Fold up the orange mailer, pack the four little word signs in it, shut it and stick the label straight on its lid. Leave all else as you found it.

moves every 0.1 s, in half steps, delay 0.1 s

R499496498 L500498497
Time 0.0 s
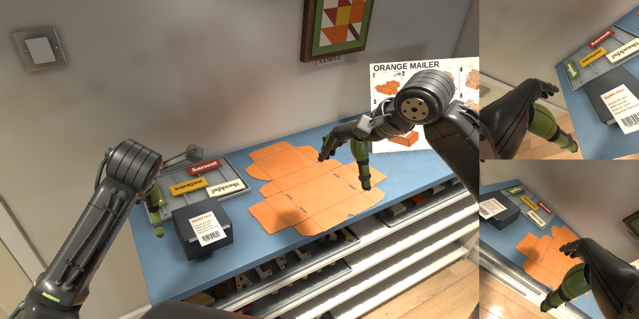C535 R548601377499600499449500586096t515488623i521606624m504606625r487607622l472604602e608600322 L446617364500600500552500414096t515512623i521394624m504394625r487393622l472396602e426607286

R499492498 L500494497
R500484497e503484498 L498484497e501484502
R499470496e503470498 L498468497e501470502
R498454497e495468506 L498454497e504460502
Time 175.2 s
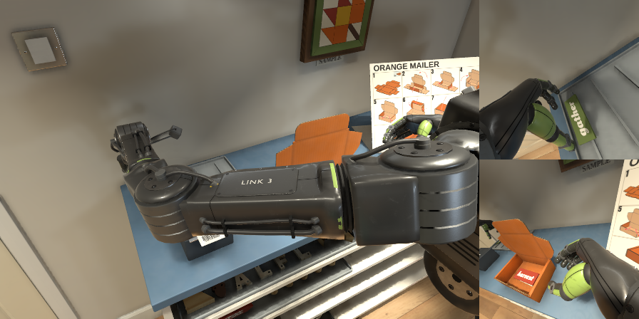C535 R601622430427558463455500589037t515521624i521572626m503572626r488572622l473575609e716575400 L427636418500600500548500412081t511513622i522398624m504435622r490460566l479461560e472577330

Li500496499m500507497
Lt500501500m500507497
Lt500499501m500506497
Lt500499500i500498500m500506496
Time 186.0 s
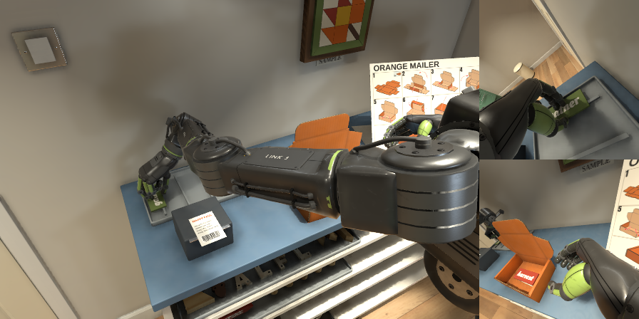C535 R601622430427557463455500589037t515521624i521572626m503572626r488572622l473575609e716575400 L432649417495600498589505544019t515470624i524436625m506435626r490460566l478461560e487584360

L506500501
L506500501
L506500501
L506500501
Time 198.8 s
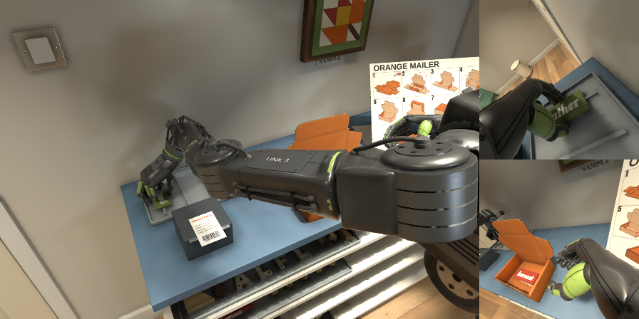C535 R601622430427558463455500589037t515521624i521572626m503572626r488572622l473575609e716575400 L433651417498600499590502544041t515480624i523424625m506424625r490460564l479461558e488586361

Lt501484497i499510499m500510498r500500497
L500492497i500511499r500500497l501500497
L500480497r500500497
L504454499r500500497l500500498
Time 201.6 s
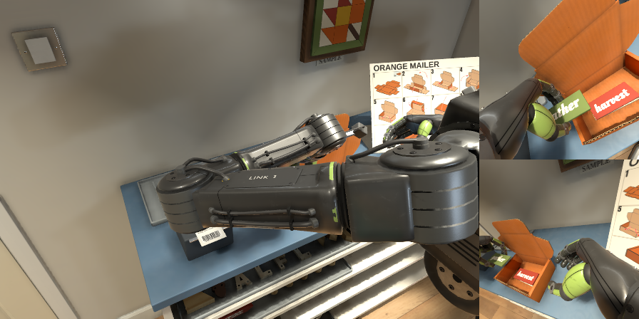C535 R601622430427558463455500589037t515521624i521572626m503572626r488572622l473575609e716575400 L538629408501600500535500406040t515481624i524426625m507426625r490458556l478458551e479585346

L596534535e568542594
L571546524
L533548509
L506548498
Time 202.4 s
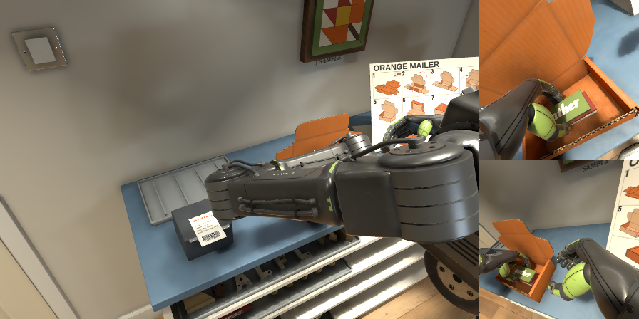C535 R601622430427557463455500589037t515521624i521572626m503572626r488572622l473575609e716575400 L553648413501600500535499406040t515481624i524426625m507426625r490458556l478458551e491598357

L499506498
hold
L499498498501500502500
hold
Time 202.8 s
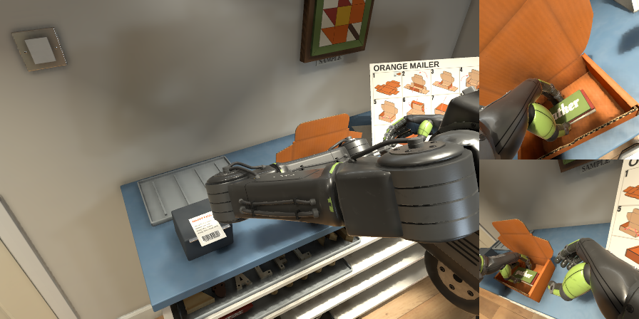C535 R601622430427557463455500589037t515521624i521572626m503572626r488572622l473575609e716575400 L553649414500600500535500406040t515481624i524426625m507426625r490458556l478458551e492599357

hold
Lt500491498i499504499m500504499
Lt501500500i500500501m500501500
Lt500502500i500498500m500498500
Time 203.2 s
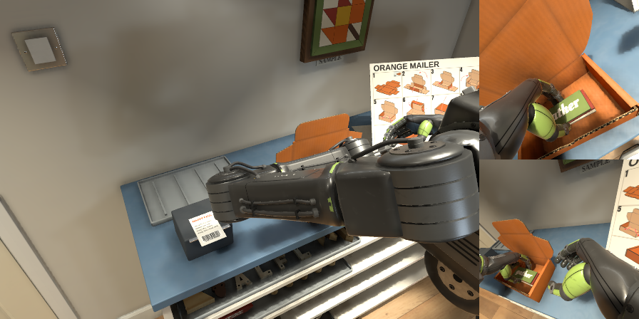C535 R601622430427557463455500589037t515521624i521572626m503572626r488572622l473575609e716575400 L553649414500600500535500406042t515482624i523425625m507425625r490458556l478458551e492599357

Lt500504500i500496500m500496500
Lt500505500i500494500m500494500r500501502l500501501
Lr500502506l501502505
Lt500502500i500498500r500501505l500501504
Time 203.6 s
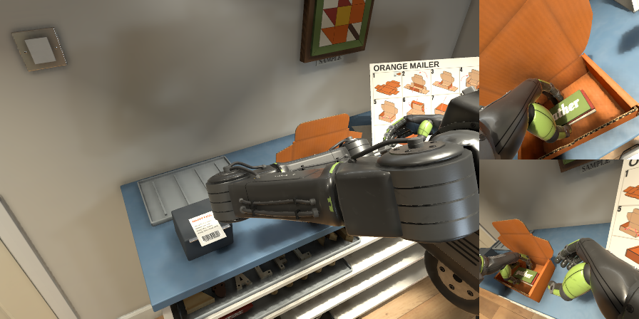C535 R601622430427557463455500589037t515521624i521572626m503572626r488572622l473575609e716575400 L553649414500600500535500406052t515487624i524420626m507420625r490459558l478460552e492599357

Ll501502504
Lm499499500r500500502l500501504
Lr500500502l501501504
L499492498r500500502
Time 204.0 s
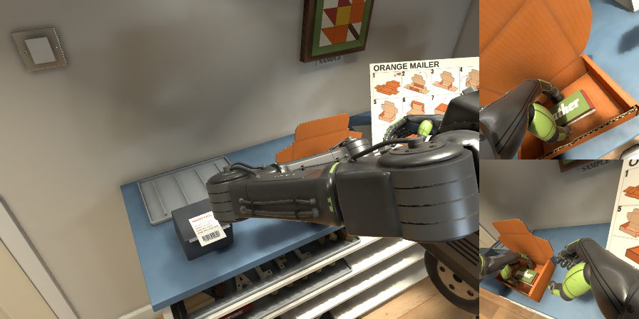C535 R601622430427557463455500589037t515521624i521572626m503572626r488572622l473575609e716575400 L553649414500600500535500406053t515487624i524419626m506419625r490460563l479461558e492599357

L499478498r500500502e495484506
R495500506500502503500 L496452498r500500502
R488504518496504508500 L495424496r500500502
R484506529495504511500 L496404498497500500500
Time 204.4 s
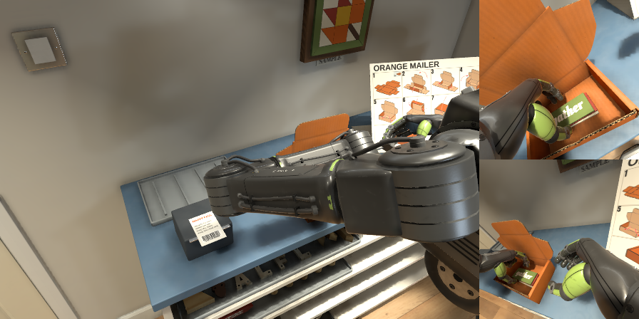C535 R600622432425555463456500590037t515521624i521572626m503572626r488572622l473575609e715578401 L552639413500600500535500406053t515487624i524419626m506419625r490460565l479461559e490594358

R483506532496506512500 L503394500496500498500e497448531
R481506533495506513500 L508392501493500497500e502442538
R483508532495506513500 L511392502492502499500m500501500e504426541
R483506532495506513500 L516394508490504497500e504398541
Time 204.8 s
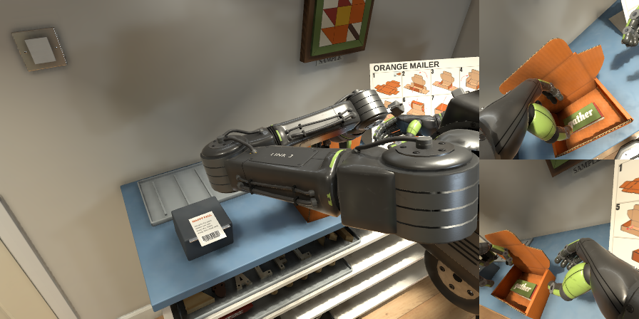C535 R596624439419546465460500592037t515521624i521572626m503572626r488572622l473575609e712586402 L554616414502600496535496406053t515487624i524419626m506419625r490460566l479461559e491581366

R482508530495506513500 L522396521489508495500e509394537
R482506530495506513500 L530406535492510496500e524424537
R482506530495506513500 L536420551499512498500e537444542
R486504522497506510500 L532442566503510500500
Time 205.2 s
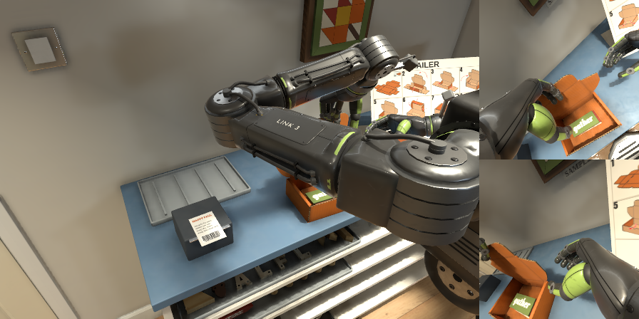C535 R592626446413536466464500593037t515521624i521572626m503572626r488572622l473575609e707598401 L560597421504600491528490404053t515487624i524419626m506420625r490460566l479461559e496563374

R494502509 L515462580506506501500
L500480566
R498498497 L496494530
L498500504503500500500
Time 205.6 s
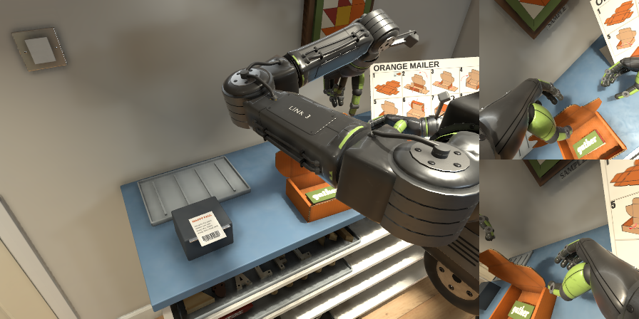C535 R591626448412534467465500594037t515521624i521572626m503572626r488572622l473575609e706600401 L562592434503600493525492404053t515487624i524419626m506420625r490460566l479461559e501560379

hold
hold
L499498498
hold
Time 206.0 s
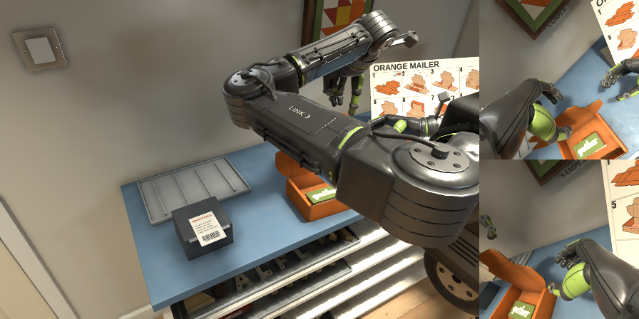C535 R591626448412534468465500594037t515521624i521572626m503572626r488572622l473575609e706600401 L562592434503600493525493403053t515487624i524419626m506420625r490460566l479461559e501560379

R497498500 L496498498
hold
R498496497
R498496497
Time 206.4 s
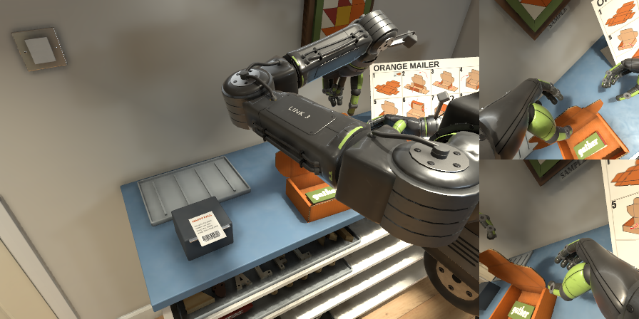C535 R591626448412534468465500594037t515521624i521572626m503572626r488572622l473575609e706600401 L562592435503600494525493403053t515487624i524419626m506420625r490460566l479461559e501560379

hold
hold
R497498502 L497498500 B498500500
R495498506 L495498506 B496500500
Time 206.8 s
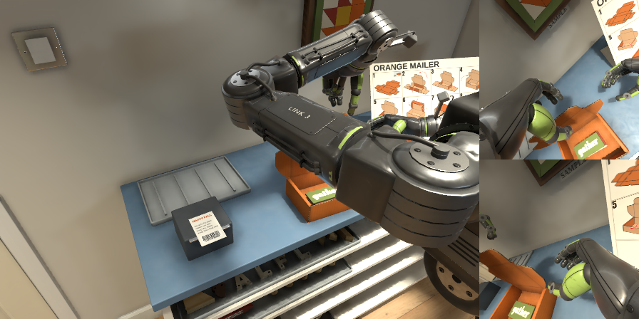C535 R591626448412534468465500594037t515521624i521572626m503572626r488572622l473575609e706600401 L562592435503600493525493403053t515487624i524419626m506420625r490460566l479461559e501560378

R494496509 L492498510 B493500500
R492496513 L492498513 B490500500
R491496519 L490498517 B488500500
R488496521 L488496521 B487500500
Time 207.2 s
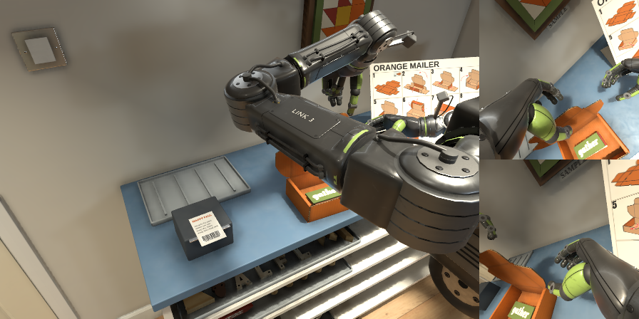C535 R591626448412534467465500594037t515521624i521572626m503572626r488572622l473575609e705602400 L562592435503600493525493403053t515487624i524419626m506420625r490460566l479461559e503560375

R487498524 L487498524 B486500500
R486498525e478508513 L486498525 B485500500
R487498524e478506513 L486498522 B486500499
R488498521e479506512 L488498521 B487500499
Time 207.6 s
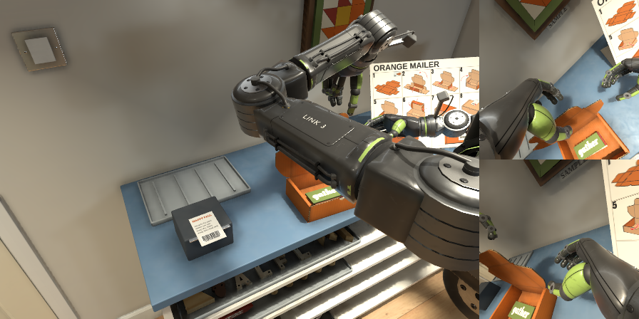C535 R591626448412534467465500594037t515521624i521572626m503572626r488572622l473575609e703604397 L562592435503600493525493403053t515487624i524419626m506420625r490460566l479461559e506560370

R489498520 L490500517 B488500500
R492496516 L490498514 B490500500
R494496509 L494498509 B493500500
R496498505 L496498505 B496500500
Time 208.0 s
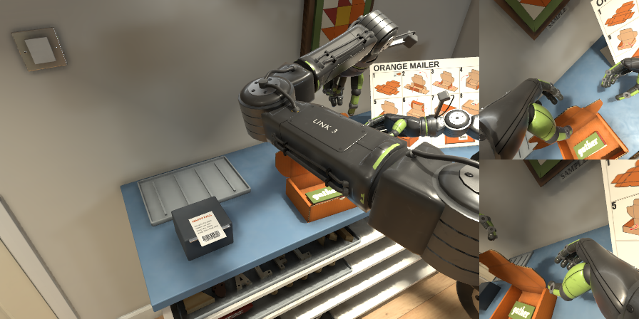C535 R591626448412534467465500594037t515521624i521572626m503572626r488572622l473575609e702605395 L562592434502600493525493403053t515487624i524419626m506420625r490460566l479461559e509560367

L497498502
hold
hold
hold
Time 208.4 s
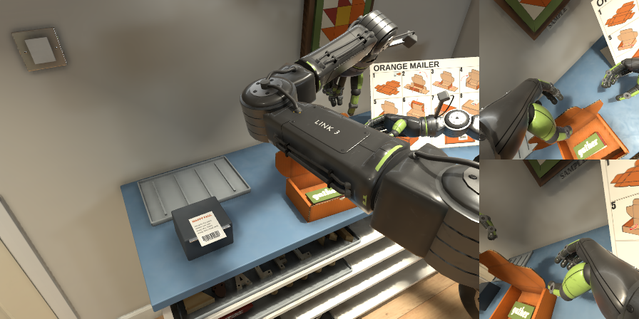C535 R591626448412534468465500594037t515521624i521572626m503572626r488572622l473575609e702605394 L562592435503600493525493403053t515487624i524419626m506420625r490460566l479461559e509560366

hold
L502510503496500498500t500495500i500505500m500505500
L505522511493500497500
L505530507t500495500i500505500m500505500
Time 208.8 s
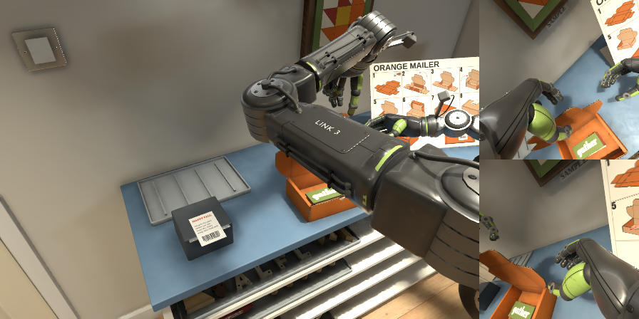C535 R591626448412534468465500594037t515521624i521572626m503572626r488572622l473575609e702605394 L563594436503600491525490404046t515484624i524423626m506423625r490460566l479461559e510561367

L503530500t500496500i500505500m500505500
L499532496500500500500t500496500i500506500m500505500
L498530494t500496500i500506500m500505500
L499532496t500496500i500506500m500505500
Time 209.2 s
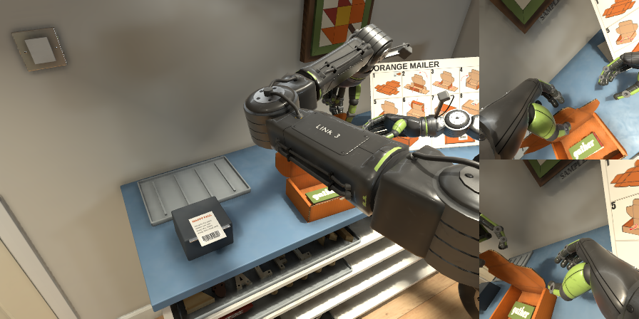C535 R591626448412534468465500594037t515521624i521572626m503572626r488572622l473575609e702605394 L563602436503599490525489404035t515479624i524430626m506429625r490460566l479461559e510565367

L500532497t500496500i500506500m501505500
L502532496t500496500i500506500m501505500
L501528494t500495500i500506500m500505500
L501524494t500495500i500506500m500505500
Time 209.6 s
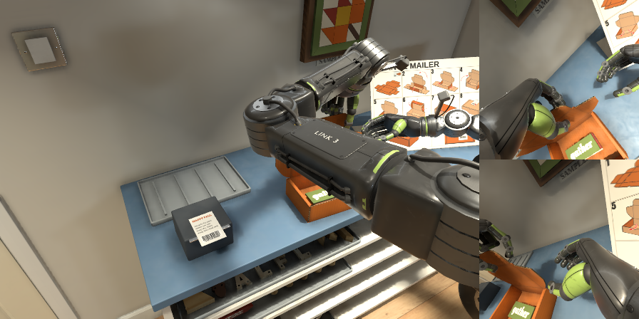C535 R591626448412534468465500594037t515521624i521572626m503572626r488572622l473575609e702605394 L563607436503600491525490404023t516474625i524437626m507436625r490460561l479461559e510568367

R497498502 L499520496t499495500i500506500m500505500
R486490512497500502500 Lt499495500i500506500m500505500
R475482520495500506500 Lt500495500i500506500m500505500
R470480526493500507500 Lt500495500i500507500m500505500
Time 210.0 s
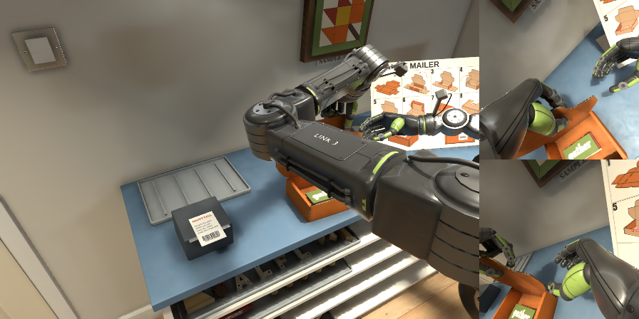C535 R588624451411531467465501594037t515521624i521572626m503572626r488572622l473575609e699607396 L563610436503599490525489404010t515468625i524445626m506442625r490460566l479461559e510570367

R470480526493500507500 Lt500495500m500505500
R467482519495500506500 Lt500495500m500505500
R464488508 Lt500498500i499503499m500501500
R462494495498500501500 Lt501486495i497509497m499505497r500500499l500499499
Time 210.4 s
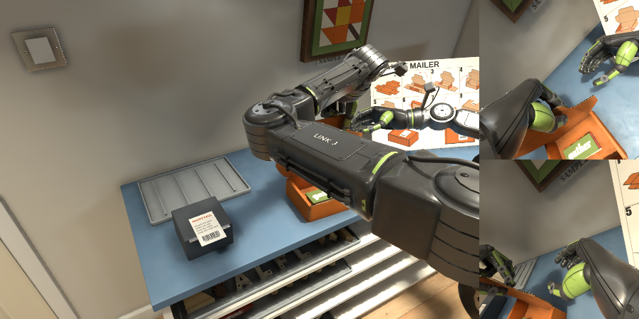C535 R581621455410526465465504594037t515521624i521572626m503572626r488572622l473575609e691609400 L563610436503599490525489404002t515465625i524448626m507448625r490460566l479461559e510570367

R461496483 Lt503473487i496515493m499510493r500500497l500500498
R478496472 Lt505465482i494520490m499514491l501500497
R500494466 Lm499511493r500500497l501500497
R514496461 Li492518491m499511494r500500497
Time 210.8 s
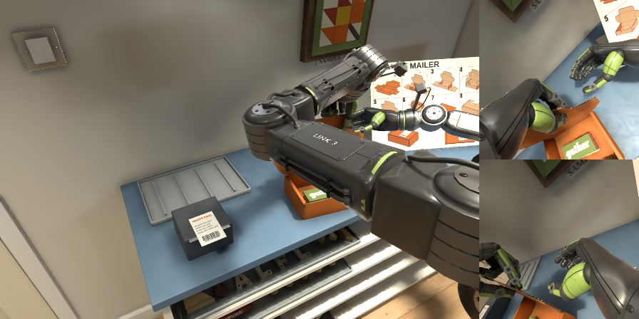C535 R577621451410526465465504594037t515521624i521572626m503572626r488572622l473575609e691608401 L563610436503599490525489404000t515463624i525451625m505451622r490459563l479461556e510570367

R512498458 Lt504465482l500500498
R504496458 Lr500500497l500500498
R498498455
R488498455 Lr500500497l500499498
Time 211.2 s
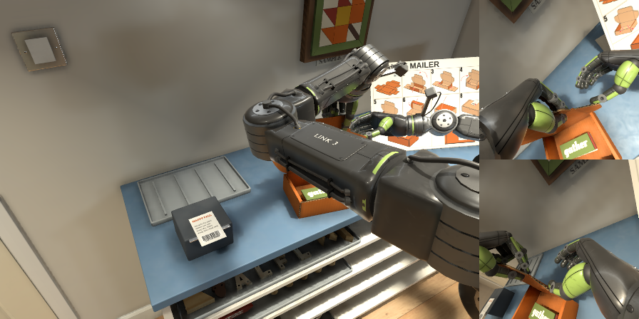C535 R578620442410526465465504594034t515524624i521572626m503572626r488572622l473575609e697605399 L563610436503599490525489404000t514463624i524452625m506451623r490458561l479461554e510570367

R477498457
R469496463
R464498469t501495502 Lt506465482r500499497l500499498
R459498477
